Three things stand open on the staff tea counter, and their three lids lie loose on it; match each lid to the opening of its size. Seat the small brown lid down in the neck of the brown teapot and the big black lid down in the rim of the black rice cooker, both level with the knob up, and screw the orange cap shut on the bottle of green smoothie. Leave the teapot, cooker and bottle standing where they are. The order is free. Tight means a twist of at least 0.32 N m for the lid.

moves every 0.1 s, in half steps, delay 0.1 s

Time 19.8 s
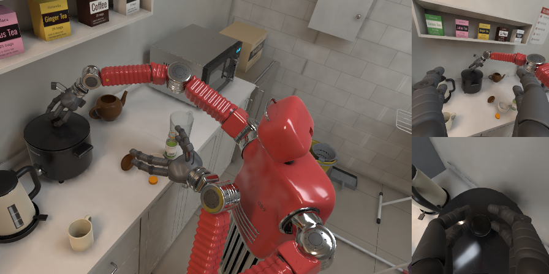C540 R381706494436574479469500595027t518478647i518522647m482526647r482474647e500657520 L492645405431508572571493570126t518574647i518426647m482426647r482574647e533711323

R504506499
R504500500
hold
hold
hold
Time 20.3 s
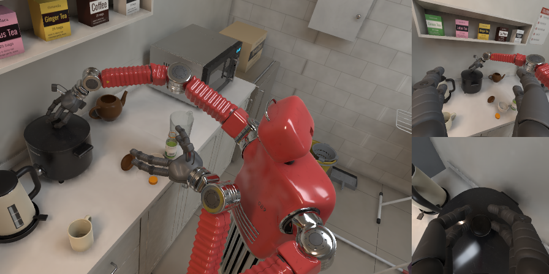C540 R381707494436574479469500595027t518478647i518522647m482526647r482474647e499658521 L492645405431507572571493570126t518574647i518426647m482426647r482574647e533712323

hold
Rt500498500i500503500m500462482r500537482
R501496502t500494500i500506500m500465484r500534484
Rt500491500i500509500m500469485r500530486
Rt500490500i500511500m500474487r500526488
R502496499t500491500i500510500m500477489r500522489
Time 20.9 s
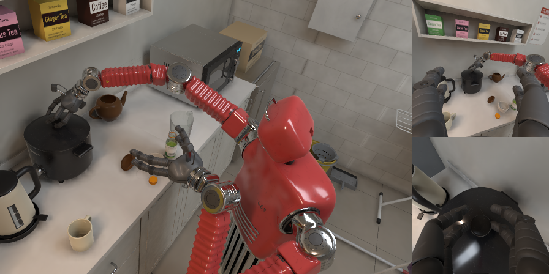C540 R381707494437574479469500595045t518469647i518530647m482526646r482474646e499658520 L492645405431507572571493570126t518574647i518426647m482426647r482574647e533712323

Rm500479490r500521490
Rm500480492r500519492
R504492500m500482493r500517493
Rm500484494r500515495
Rm500485495r500514495
Rm500487496r500512496
Rm500489496r500510497
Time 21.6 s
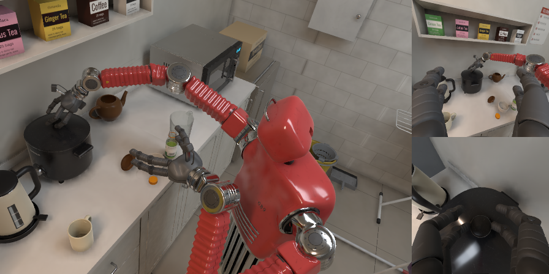C540 R381708494436574479469500595057t518464647i518536647m482527645r482473644e499658520 L492645405431507572571493570126t518574647i518426647m482426647r482574647e533711323

Ri500499500m500490497r500509498
Rt500497500i500503500m500495498r500504499
Rt500496500i500504500m500498499r500501500
Rm500500499r500499500
Rm500502501r500497501
Rm500504501r500495501
Rm500506501r500492501
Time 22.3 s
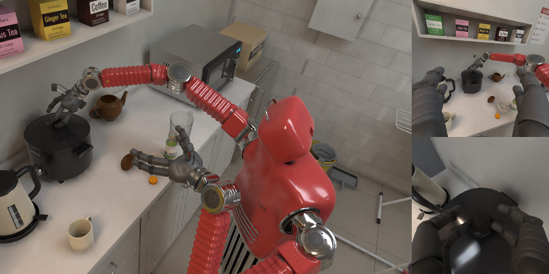C540 R381707494436574479469500595064t518460647i518540647m482530645r482471645e499658521 L492645405431507572571493570126t518574647i518426647m482426647r482574647e533712323

Rm500508501r500491501
Rm500508501r500493501
hold
Rr500498500
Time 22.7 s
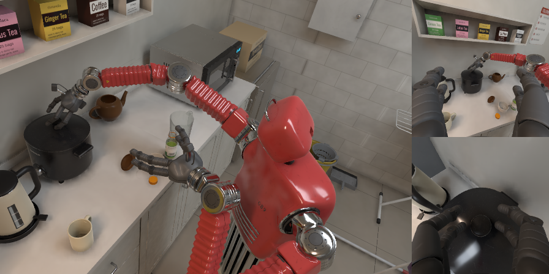C540 R381707494436574479469500595064t518460647i518540647m482537646r482462647e499658521 L492645405431507572571493570126t518574647i518426647m482426647r482574647e533712323

hold
hold
R507486501t500497500i500503500m500504500r500496500
R512472504t500493500i500507500m500507500r500493500
R525448507t500491500i500510500m500510500r500490500e520482522
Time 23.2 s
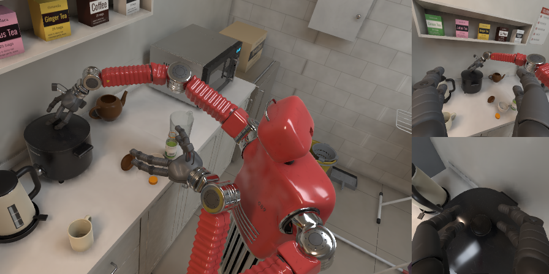C540 R382706494436574479469500595067t518458647i518541647m482541646r482459647e500657521 L492645405431507572571493570126t518574647i518426647m482426647r482574647e533712323

R540434510499500498500t500490500i500511500m500511500r500489500
R565436511504500490500t500490500i500511500m500511500r500489500
R587448506509498479500
R598464504511498474500
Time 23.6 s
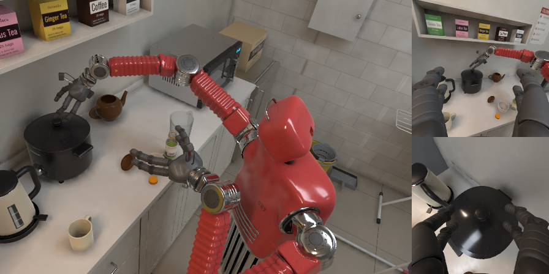C540 R395693496442579481468499595095t518445647i518555647m482555647r482445647e508649528 L492645405431507572571493570126t518574647i518426647m482426647r482574647e533712323

R604480506512498471500m500502500
R606490507512498470500
R608496506512498470500e538488530
R609506504512498470500
